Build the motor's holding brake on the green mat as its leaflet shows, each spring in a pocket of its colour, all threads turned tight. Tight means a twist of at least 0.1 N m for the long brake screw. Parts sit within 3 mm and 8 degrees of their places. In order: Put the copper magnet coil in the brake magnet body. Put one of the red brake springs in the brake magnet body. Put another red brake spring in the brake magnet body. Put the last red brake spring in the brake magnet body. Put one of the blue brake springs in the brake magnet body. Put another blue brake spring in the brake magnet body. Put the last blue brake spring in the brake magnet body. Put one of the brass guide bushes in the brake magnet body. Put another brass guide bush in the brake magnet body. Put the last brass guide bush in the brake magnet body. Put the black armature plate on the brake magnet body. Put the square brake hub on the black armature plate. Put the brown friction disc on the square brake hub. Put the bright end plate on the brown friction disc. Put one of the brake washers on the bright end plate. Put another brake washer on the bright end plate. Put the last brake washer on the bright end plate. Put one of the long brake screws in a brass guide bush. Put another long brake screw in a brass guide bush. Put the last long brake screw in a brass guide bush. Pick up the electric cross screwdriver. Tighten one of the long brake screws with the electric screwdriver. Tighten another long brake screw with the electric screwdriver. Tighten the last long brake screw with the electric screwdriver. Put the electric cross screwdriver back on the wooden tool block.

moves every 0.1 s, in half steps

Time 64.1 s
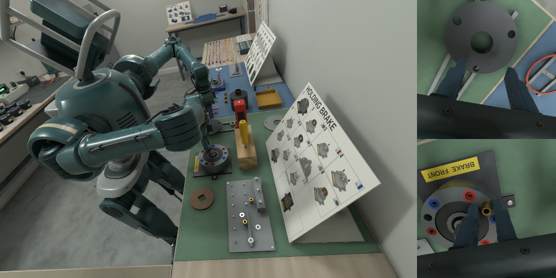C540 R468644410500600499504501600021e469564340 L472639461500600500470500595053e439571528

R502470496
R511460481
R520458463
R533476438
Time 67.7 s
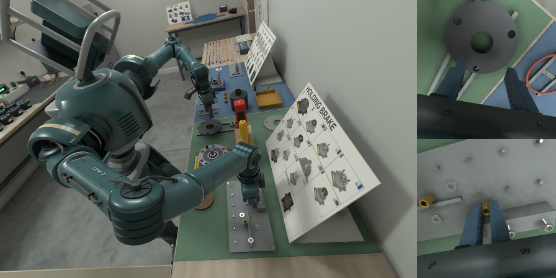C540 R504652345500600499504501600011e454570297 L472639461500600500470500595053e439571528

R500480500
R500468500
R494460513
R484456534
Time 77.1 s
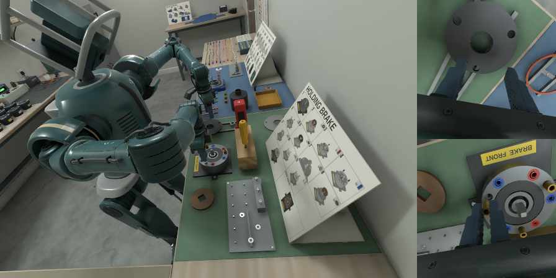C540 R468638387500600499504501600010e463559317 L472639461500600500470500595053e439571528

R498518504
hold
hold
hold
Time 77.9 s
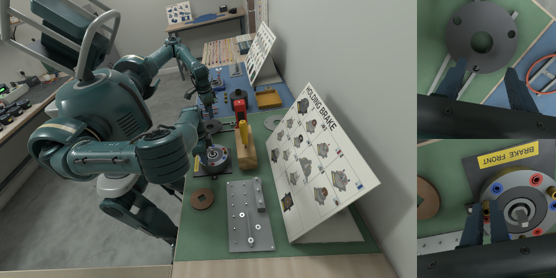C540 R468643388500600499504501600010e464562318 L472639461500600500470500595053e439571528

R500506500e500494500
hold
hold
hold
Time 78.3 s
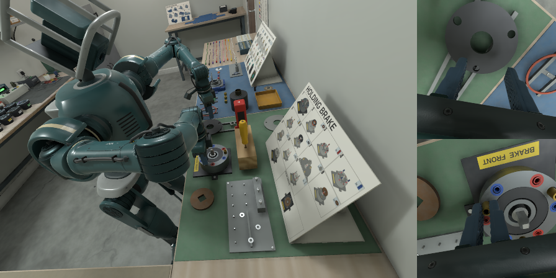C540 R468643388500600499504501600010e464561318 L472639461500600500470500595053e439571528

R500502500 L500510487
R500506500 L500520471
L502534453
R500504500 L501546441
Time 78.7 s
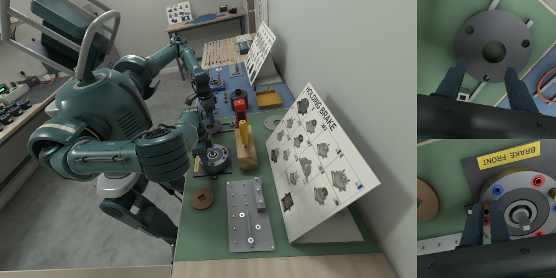C540 R468644388500600499504501600010e464562318 L473645453500600500470500596053e447571524

L499550451
L499546469
L501536485
L500528496
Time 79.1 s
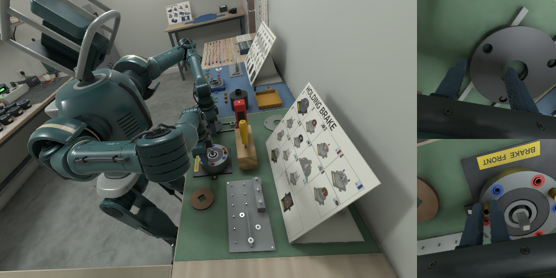C540 R468644388500600499504501600010e464562318 L473653447500600500470500595053e457574517

hold
L499504502
hold
hold
R500502500500500500511 L500500500501500498460
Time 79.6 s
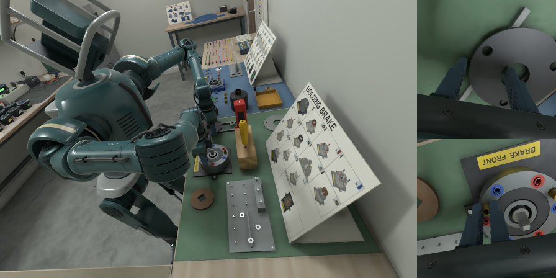C540 R468644388500600499504501600010e464562318 L472655447500600500470500595053e457575517

L500500500501500498460
L500500500500502500460
L500500500500502500460
R500498500 L502498501500500500490
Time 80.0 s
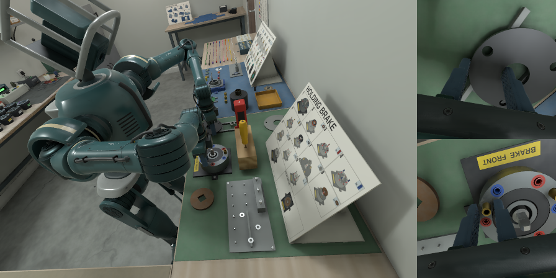C540 R468644388500600499504501600021e464562318 L472655447500600500471500596045e457575517

R500488500 L502486501500500500490
R500474496500498500500 L501470498500500500490
R498466481500494500500 L499442493
R493466463500488500540 L501420485500504500500
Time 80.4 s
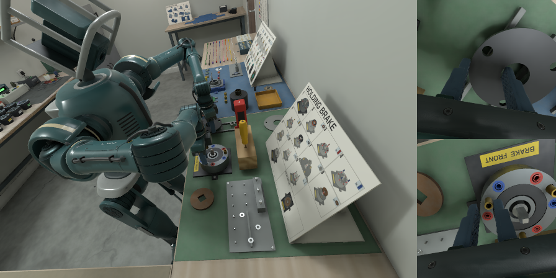C540 R467640386500600499502501600021e463559316 L473649447500600499471501596045e456573518

R490486438502480501540 L501424461500510500500e527464475
R484508417502472501540 L500444434502516501500e560468444
R483520406500468500540 L502466410502520501500e578476419
R482522403500466500540 L503482400500524500500e579484402
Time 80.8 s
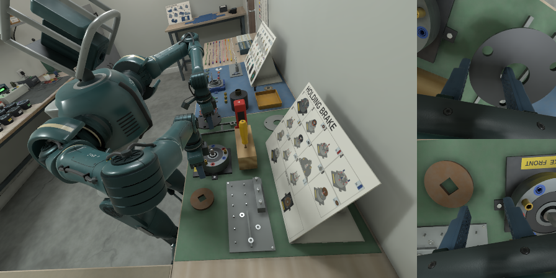C540 R465640369500600499483501599051e455559300 L473637434500600500481500598045e467567508

R483520406501468498540 L503490400501526498500e572488399
R484520408501470498540 L501492403500524500500e558492395
R487516421500472500535 L501492414500520500500e544494412
R488512437500478500500 L501492432500516500500e530496428
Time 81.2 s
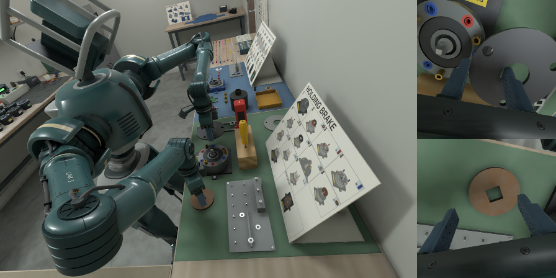C540 R462644350501600500461500592087e440561283 L474636413500600500499500600045e480565487

R492508456500486500500 L502500459500510500500e517502455
R495506473500490500500 L500506480500506500500e507502475
L501504494
R499500497
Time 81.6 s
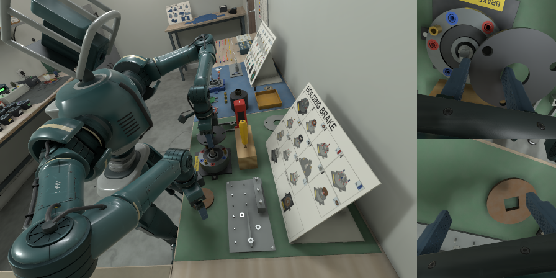C540 R460645343500600501453499589104e433562278 L474636407500600499504501600045e482566481

R500500500
L500498500503500499500
hold
hold
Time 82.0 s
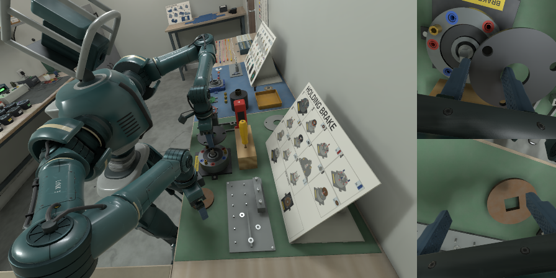C540 R460645343500600500454500589104e433562278 L474637407500600500504500600045e483566481

L500496491
L497496479
L496498456
L496498438503498499500
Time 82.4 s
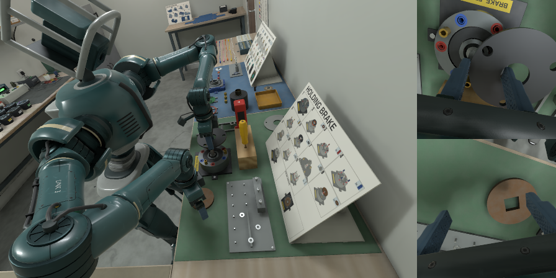C540 R460645343500600500454500589104e433562278 L473637402500600500504500600045e484566475

L494496433
L493498439
L495510458
L498518477
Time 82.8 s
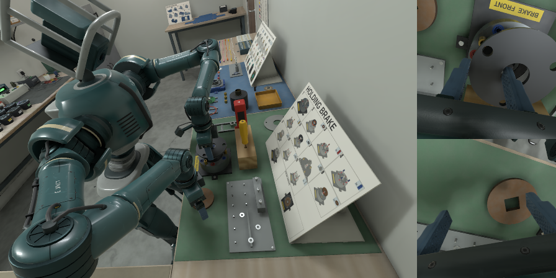C540 R460645343500600500454500589104e433562278 L473638389501600501503499600045e487567462

L500520491
L501514498
L499506502
L499500502
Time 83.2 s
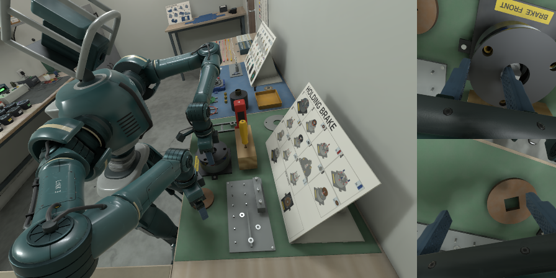C540 R460645343500600500454500589104e433562278 L473641388501600500503500600045e487569460

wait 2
L500498500
L499500502503500499500
L499502502
L499502502
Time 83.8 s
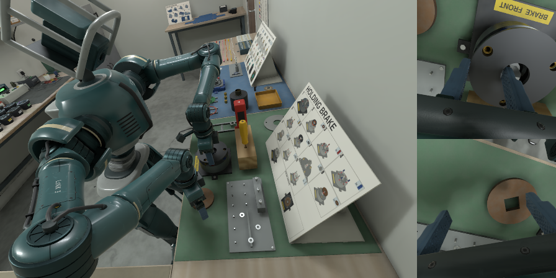C540 R460645343500600500454500589104e433562278 L472642389501600501503499600045e487570460

L500500500
hold
hold
L500508500
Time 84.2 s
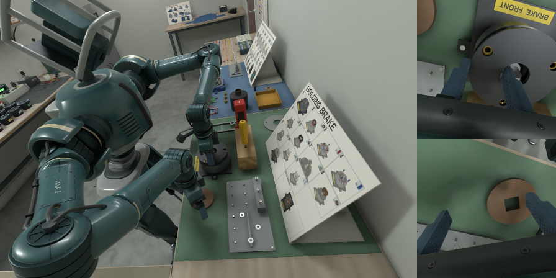C540 R460645343500600500454500589104e433562278 L473643388501600501503499600045e487570460

L499518502
L499514502
L500506500500500500510
L500502500500500500503
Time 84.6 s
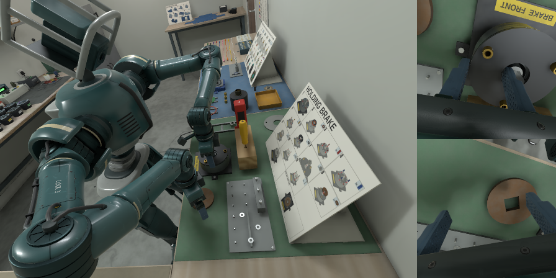C540 R460645343500600500454500589104e433562278 L472646388501600500504500600050e487572460

L500498500
L499492506
L499484502
L499468502
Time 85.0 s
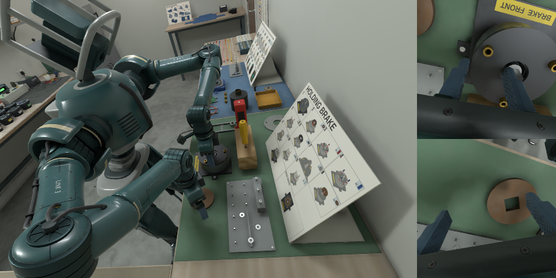C540 R460645343500600500454500589104e433562278 L472643388501600500503500600048e487571460

L500456504502498501485
L505458522500486500500
L507472541500472500500
L511490565500458500500e490484564
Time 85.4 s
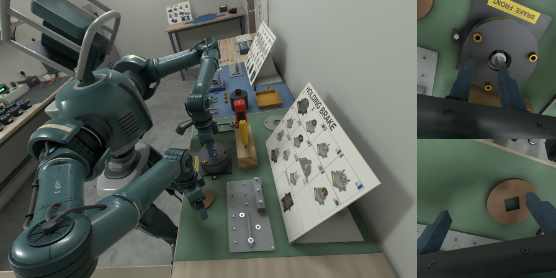C540 R460645343500600500454500589104e433562278 L473636393501600501493500600033e486566466

L515504580500448500500
L516510587500444500500
L514512588500442500500
L515512586500442500500
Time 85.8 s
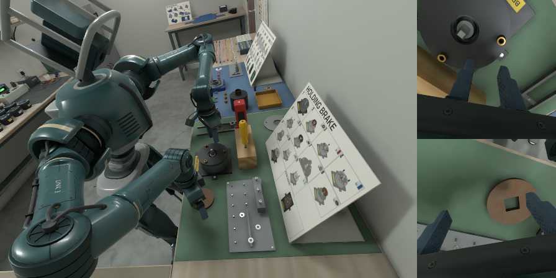C540 R460645343500600501454500589104e433562278 L477638414501600500449500586033e481566485

L515512586500444500500
L516512587502444501500
L515512589502442501500
L516510587500442500500e443506575
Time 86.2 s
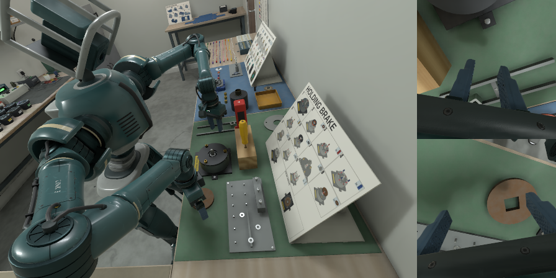C540 R460645343500600501454500589104e433562278 L480640433500600501417500556033e471569503

L517510585500444500500e439502573
L522510579500444500500
L528512571500444500500
L541514555500444500500
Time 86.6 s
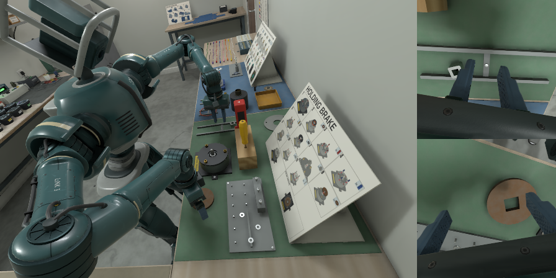C540 R460645343500600500454500589104e434561278 L485643449500600500401500516033e458570516

L552510540503444499500
L555508524503450499500
L550508510500460500500
L538506504500472500500
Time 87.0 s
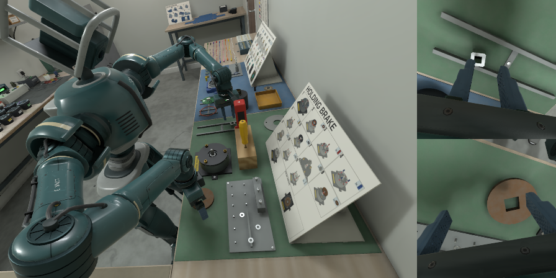C540 R460645343500600500454500589104e434561278 L495644454499600500401500484033e458571517

L524502500500482500500
L512500499
hold
hold
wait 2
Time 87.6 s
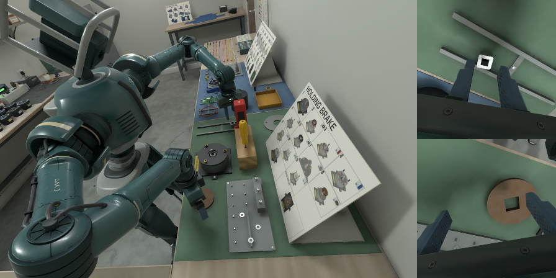C540 R460645343500600500454500589104e434561278 L499645454499600500403499477033e459571515

L499512502
L501526503
L501538503
L501542503
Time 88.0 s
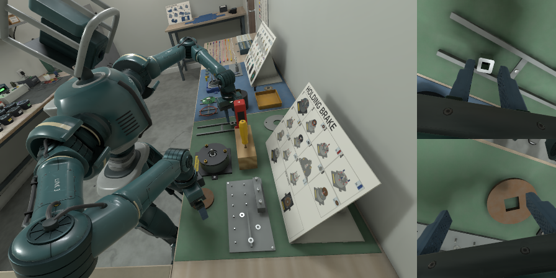C540 R460645343500600500454500589104e434561278 L499649454499600500403499477033e460573515

L499536502
L500524500
L500512500
hold
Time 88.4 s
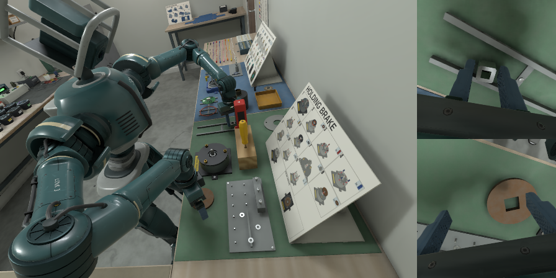C540 R460645343500600500454500589104e434561278 L499655455499600500403499477033e461575514

hold
hold
L500498500499500497467
hold
L500500500500500500500
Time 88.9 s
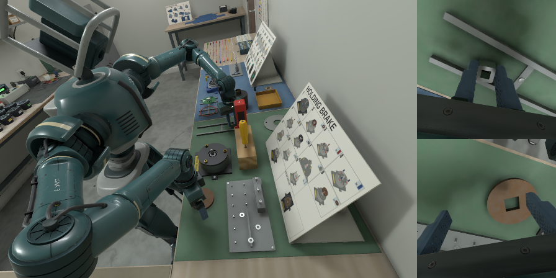C540 R460645343500600500454500589104e434561278 L499655455500600500403500477024e460575515

hold
L500498500
L500492500
L500482500
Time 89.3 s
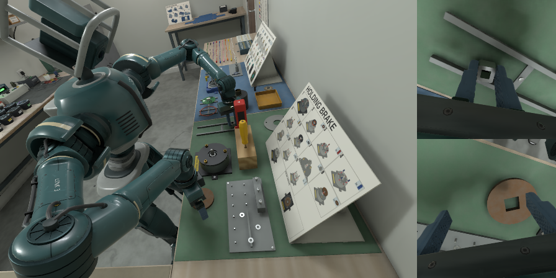C540 R460645343500600500454500589104e434561278 L499655455500600500403500477024e460575515

L500470500
L491462509500508500500
L476460526500522500500
L461464535500538500500
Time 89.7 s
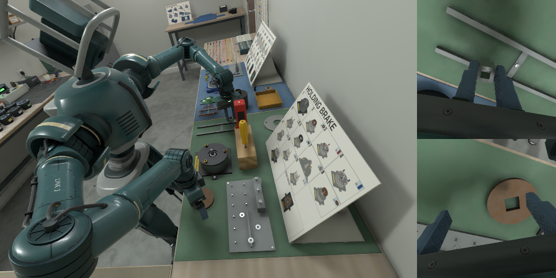C540 R460645343500600500454500589104e434561278 L496647457500600500401500484024e456573518

L452474532499550502500
L455482507501556503500
L463484467502558501500e508492493
L472484434502558501500e541486473
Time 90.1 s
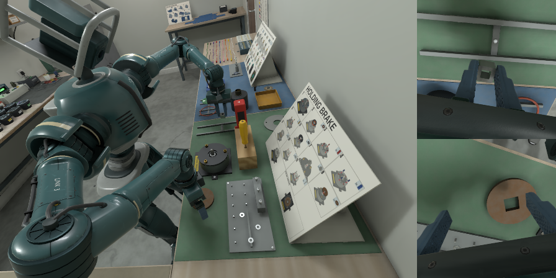C540 R460645343500600500454500589104e434561278 L487642458500600500403500525024e450571522

L477484418500558500500e557488458
L477484412500558500500e565488447
L476484411500558500500
L476484411499556502500
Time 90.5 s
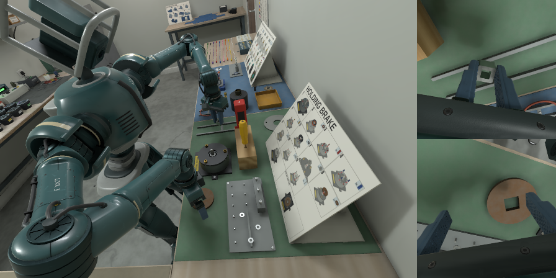C540 R460645343500600500454500589104e434561278 L482639439500600501423500564024e464569511

L476484411499556502500
L477484412500558500500
L478484410498558499500
L476484409499558502500e546486411
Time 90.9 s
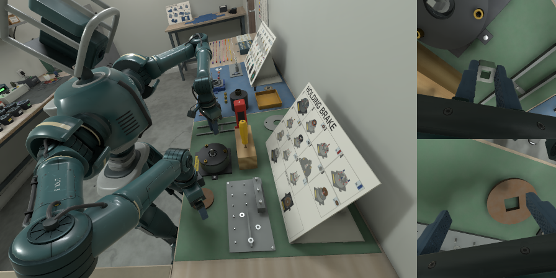C540 R460645343500600500454500589104e434561279 L477636420500600501457500590024e477567494

L477484412499556502500e538482410
L478486419500552500500e530488417
L482488430498546499500
L487498448498534499500
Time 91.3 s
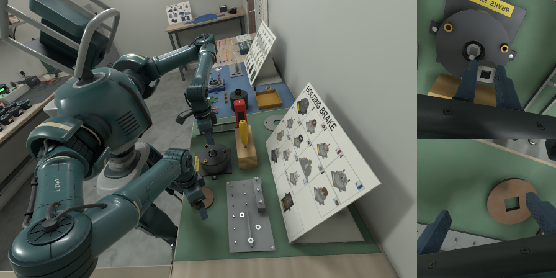C540 R460645343500600500454500589104e434561278 L472632402500600501496499600024e484565476

L493512472500518500500
L496514489500508500500
L499508497
hold
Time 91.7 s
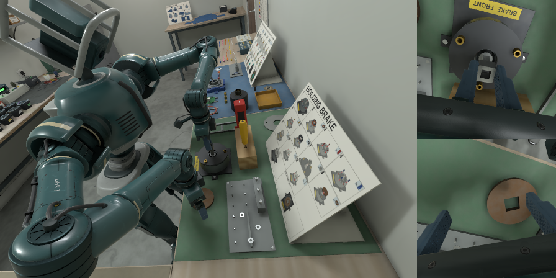C540 R460645343500600500454500589104e434561278 L471635398500600500505500600024e485566471

hold
hold
L502506501
L502512501498500499500
L502514501
